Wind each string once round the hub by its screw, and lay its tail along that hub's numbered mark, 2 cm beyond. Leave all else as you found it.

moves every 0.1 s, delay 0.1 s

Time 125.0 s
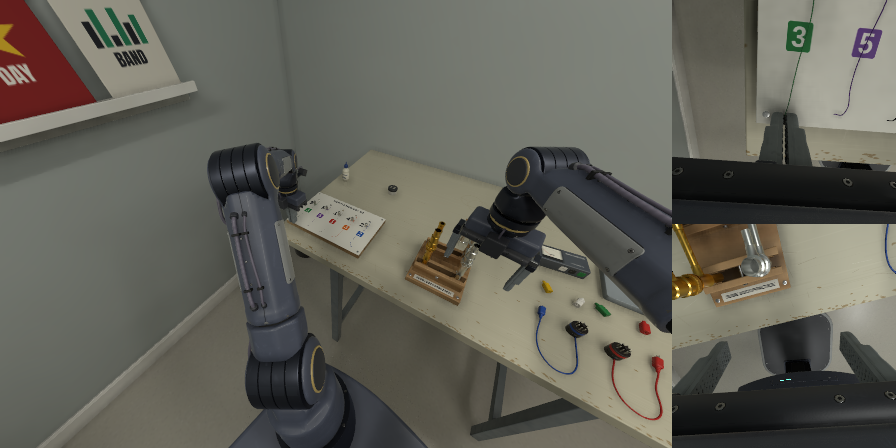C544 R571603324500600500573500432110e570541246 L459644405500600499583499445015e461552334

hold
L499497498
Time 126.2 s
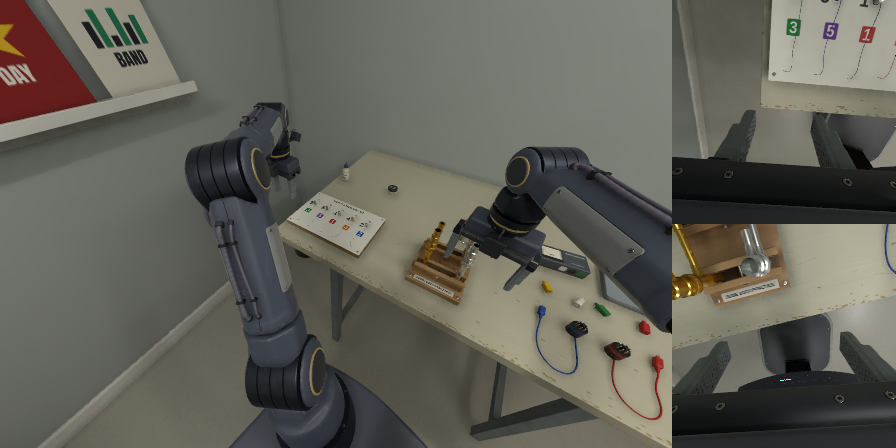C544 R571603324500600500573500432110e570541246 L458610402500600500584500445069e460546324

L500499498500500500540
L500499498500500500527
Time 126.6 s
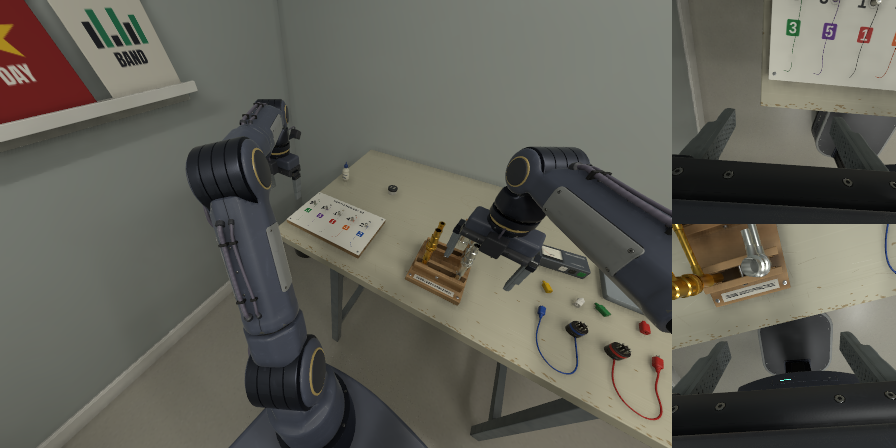C544 R571603324500600500573500432110e570541246 L458610402500600499583500445095e460546324

hold
hold
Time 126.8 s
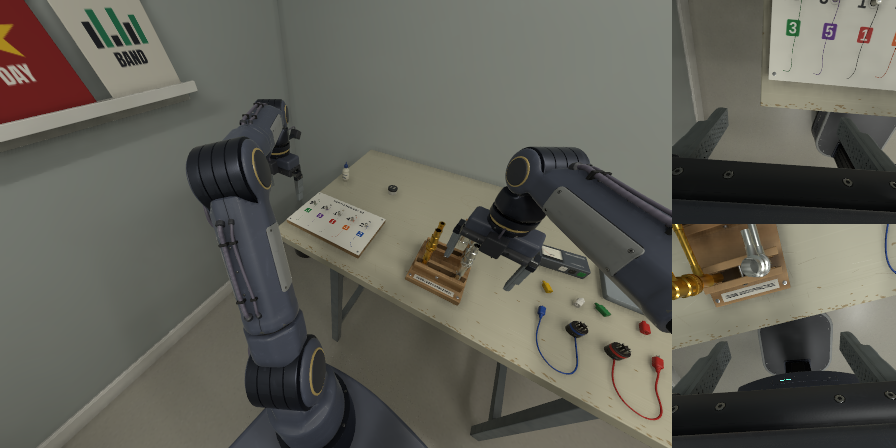C544 R571603324500600500573500432110e570541246 L458610402500600499583500445110e460546324

hold
hold
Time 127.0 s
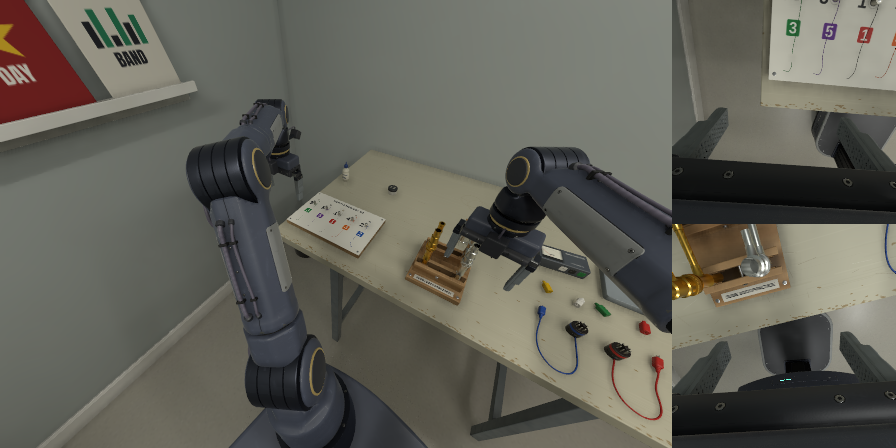C544 R571603324500600500573500432110e570541246 L458610402500600499583500445110e460546324

hold
hold
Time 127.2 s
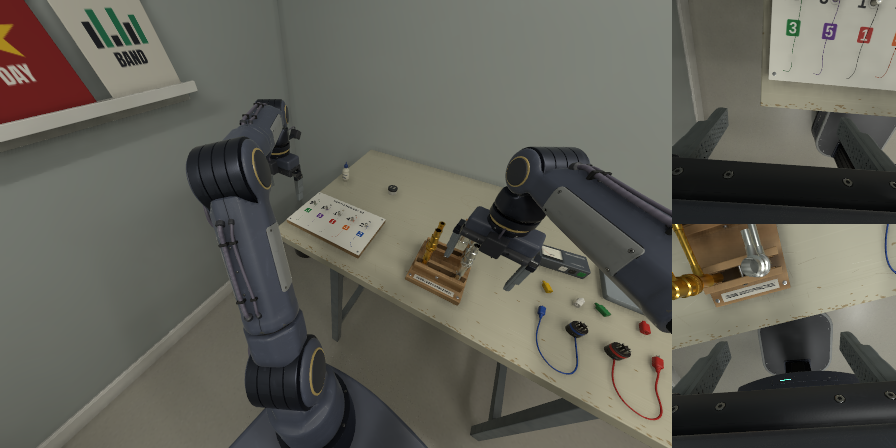C544 R571603324500600500573500432110e570541246 L458610402500600499583500445110e460546324

hold
hold
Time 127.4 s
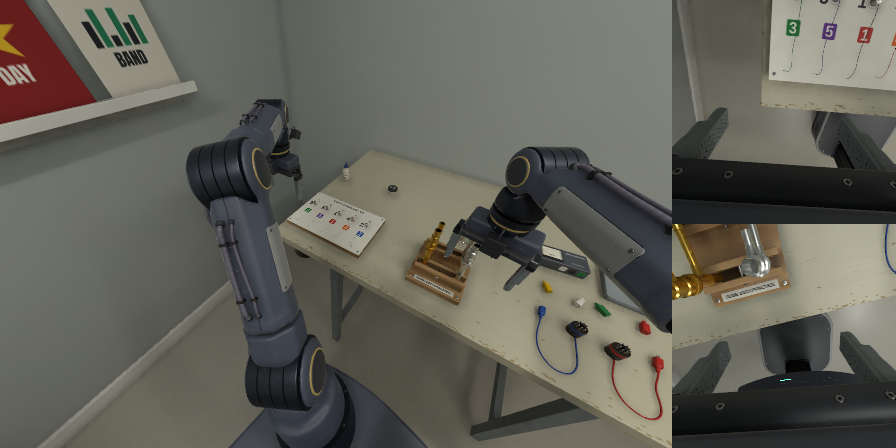C544 R571603324500600500573500432110e570541246 L458610402500600499583500445110e460546324

hold
hold
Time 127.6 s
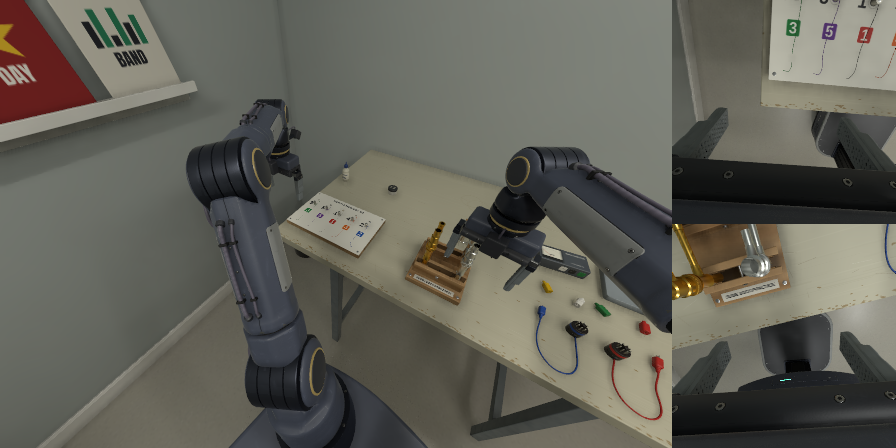C544 R571603324500600500573500432110e570541246 L458610402500600499583500445110e460546324

done
